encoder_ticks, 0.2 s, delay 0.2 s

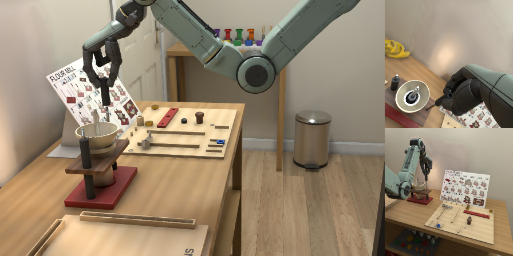R joints -49 37 97 -6 -97 6, 521 510 281, 2 0 -100, 76 65 2, 11, tips 20 41 148, 30 71 149, 8 71 150, -14 51 68. Torso joints 741. Base. Camera -524 1048 582, 73 -58 -36, -63 -77 -3
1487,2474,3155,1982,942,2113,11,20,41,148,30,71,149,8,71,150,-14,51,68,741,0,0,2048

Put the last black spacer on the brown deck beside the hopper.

1484,2460,3157,1976,959,2113,0,18,57,142,29,64,147,7,62,146,-14,51,67,741,0,0,2048
